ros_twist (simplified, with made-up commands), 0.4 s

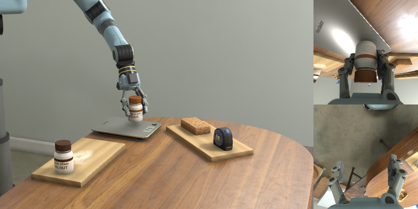R 515 -241 400, 0 0 -100, 0 100 0, 104. L 359 473 242, 50 1 -86, 0 100 1, 52. Camera 2042 -254 828, -86 42 -29, 43 90 1

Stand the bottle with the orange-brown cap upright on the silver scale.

right_twist: {linear: {x: 0.000, y: 0.000, z: 0.000}, angular: {x: 0.00, y: 0.00, z: 0.00}}
right_gripper: {position: 0.104}
left_twist: {linear: {x: -0.001, y: 0.000, z: -0.006}, angular: {x: 0.00, y: 0.00, z: 0.00}}
left_gripper: {position: 0.042}
